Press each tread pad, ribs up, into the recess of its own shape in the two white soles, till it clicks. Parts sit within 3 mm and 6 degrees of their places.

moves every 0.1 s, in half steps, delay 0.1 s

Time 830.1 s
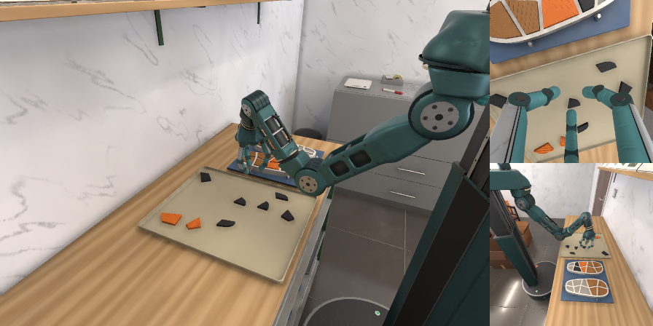C531 R510631456508599493536491407042t500471652i525515652m474515653e555616420

R414504417503468505500
R414508413503468507500
R415510412503470507500
R418518413503470507500
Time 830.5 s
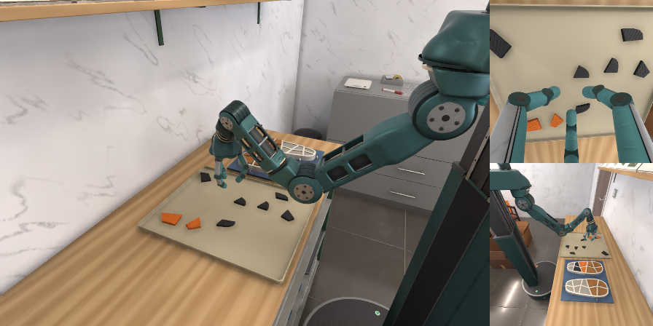C531 R491632437506600498558494418042t500471652i525515652m474515653e548614409

R420528416503470507500
R428538424501472506500
R438544432501476506500
R454540447500482504500
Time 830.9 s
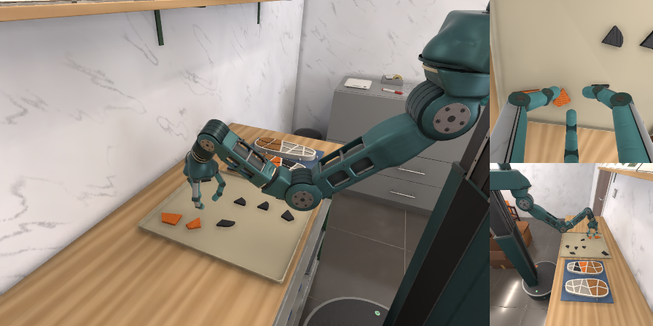C531 R474638420503600500574498433042t500470652i525515652m474515653e543612400

R469532464500490504500
R482518482500494504500
R494510492
hold
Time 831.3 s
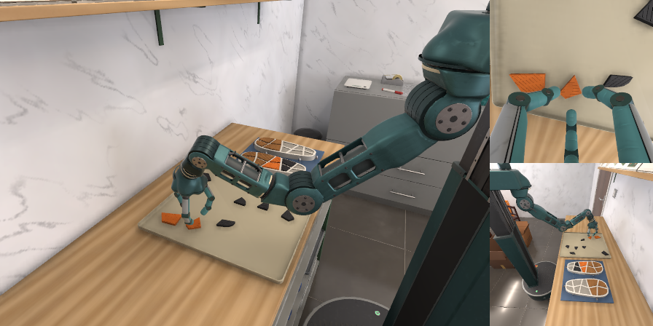C531 R468644413501600501579500439042t500470652i525515652m474515653e543612395

hold
hold
R501514502498500501500
R503530501
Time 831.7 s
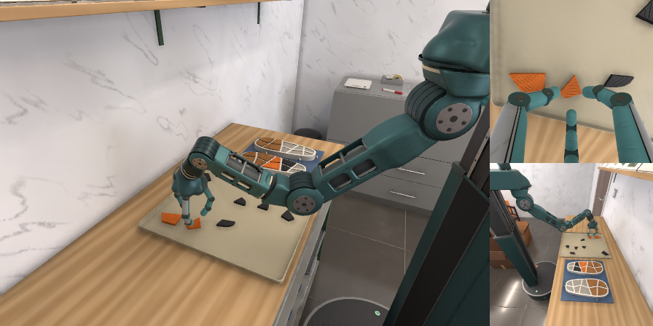C531 R468645412500600501579500439042t500470652i525515652m474515653e543612395

R503534501
R500528500498500501500
R500522500
R500518500
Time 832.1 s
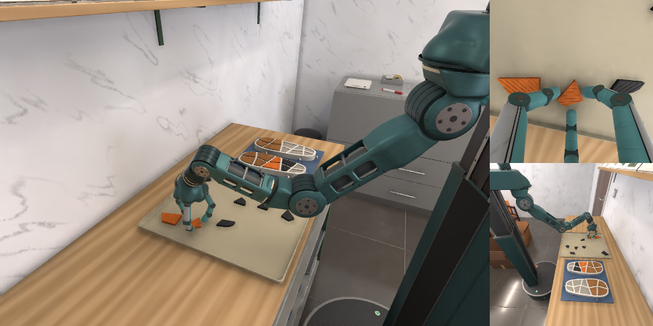C531 R468651413500600499579500439042t500470652i525515652m474515653e545614395

R500510500
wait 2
Rt500503500i498499500m502499500
Rt500505500i496498500m504497500
hold
